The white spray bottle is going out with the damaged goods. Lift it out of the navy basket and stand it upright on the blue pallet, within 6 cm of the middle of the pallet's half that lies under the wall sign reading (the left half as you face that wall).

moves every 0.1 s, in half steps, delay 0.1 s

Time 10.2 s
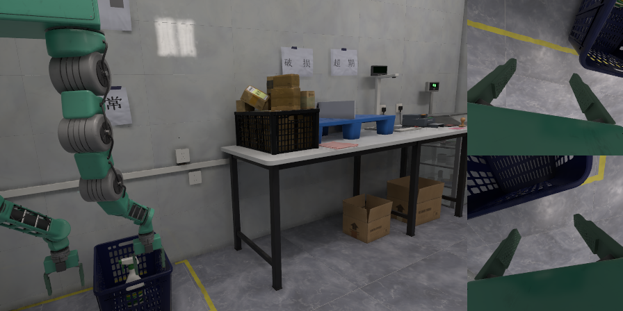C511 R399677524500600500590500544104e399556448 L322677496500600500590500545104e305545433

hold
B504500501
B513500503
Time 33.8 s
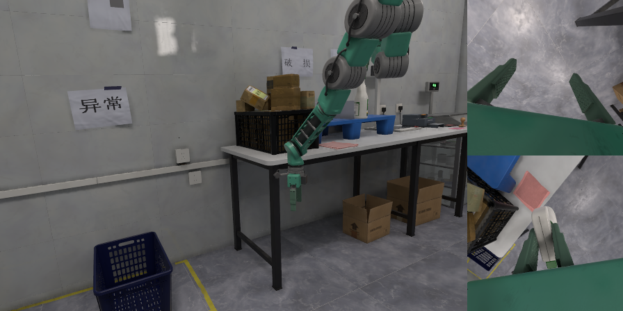C511 R670472620505594534599500485024e653472525 L566614534500600500540500592104e590482474

B468469511
B470470511
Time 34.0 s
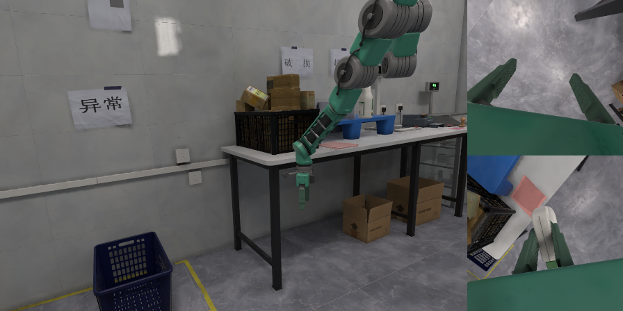C511 R677472624504594534599500487024e662472529 L575614536500600500539500592104e600482477

B472472511
B475475509
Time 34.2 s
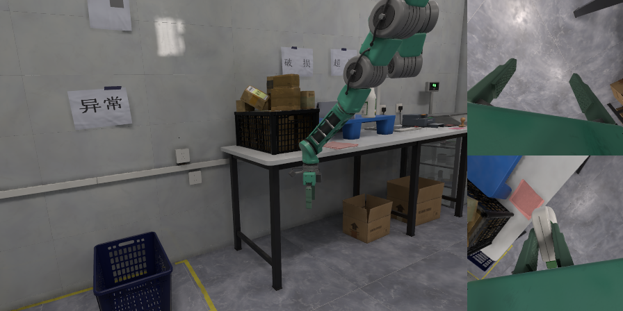C511 R683472628504594534599500488024e671472533 L582614538500600500537500593104e609482480

B476478508
B479480507
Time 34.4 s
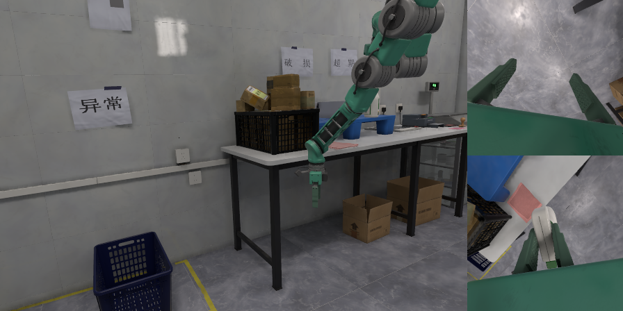C511 R688472631503594534599500490024e677472536 L589614540500600500536500593104e616482482

B482482507
B484484506
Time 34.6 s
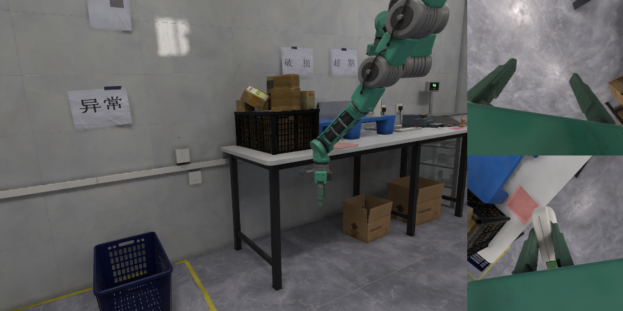C511 R693472634503594534600500491024e683472539 L594614542500600500535500594104e622482484

B486487505
B488490504
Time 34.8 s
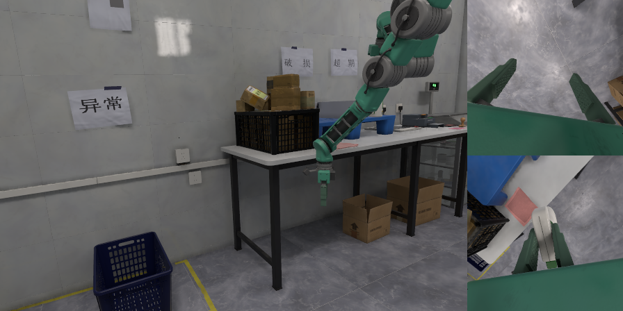C511 R696472636502594534600500492024e689472542 L599614544500600500534500594104e629482487

B491492503
B494494502
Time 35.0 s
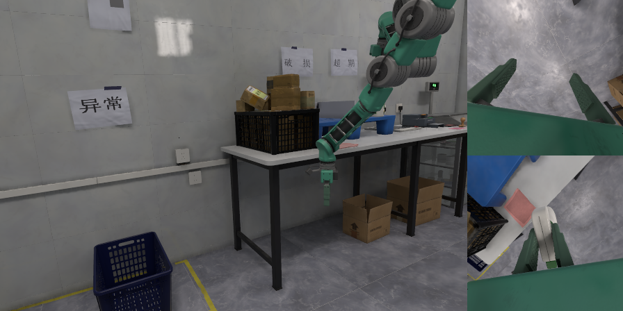C511 R698472637502594534600500492024e690472542 L600614544500600500533500594104e631482487

B496496502
hold
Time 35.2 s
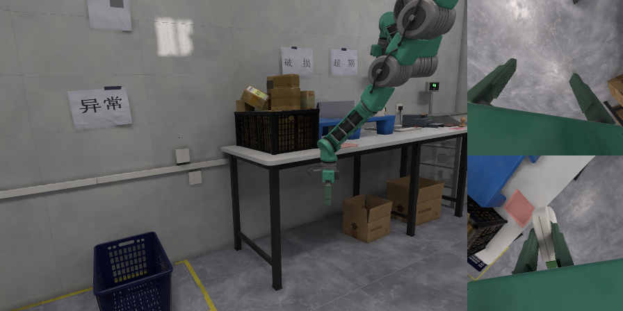C511 R699472638502594534600500493024e692472544 L602614545500600500533500594104e633482488

hold
hold
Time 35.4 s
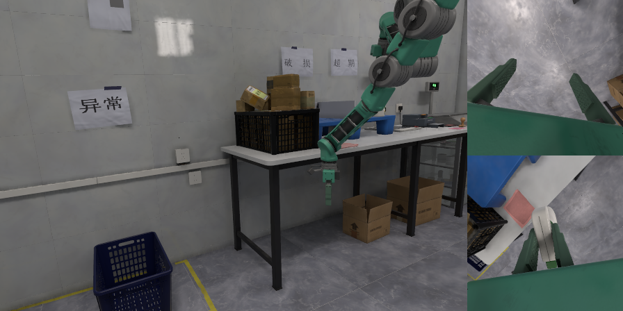C511 R699472638502594534600500493024e692472544 L602614544500600500533500594104e633482488

hold
hold
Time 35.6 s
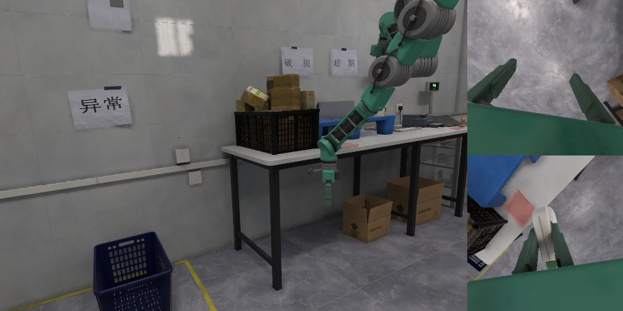C511 R699472638502594534600500493024e692472544 L602614544500600500533500594104e633482488

hold
R499496502
R494496512
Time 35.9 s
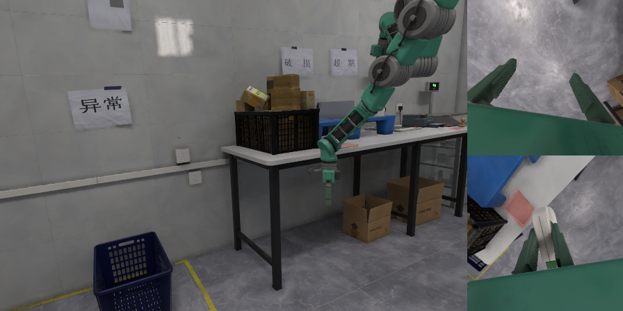C511 R699472638502594534600500493024e692472544 L602614544500600500533500594104e633482488

R487494526
R476494547500498500500
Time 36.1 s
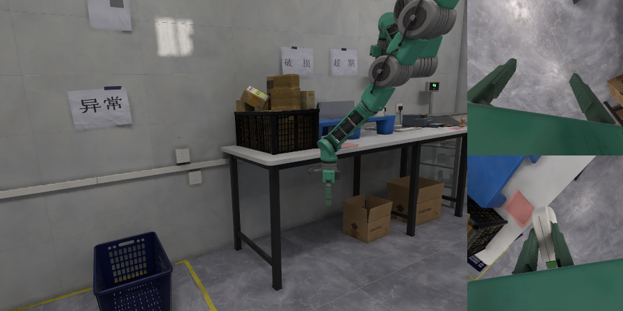C511 R698472639502594534600500493024e692472544 L602614544500600500533500594104e633482488

R467494563500494500500
R459496579502492501500
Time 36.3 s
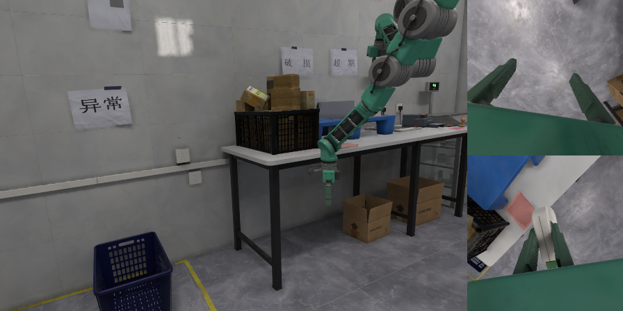C511 R695472646502594533600500494024e693472551 L602614544500600500533500594104e633482488

R452496593502490501500e500486578
R448496602500490502500e495476583
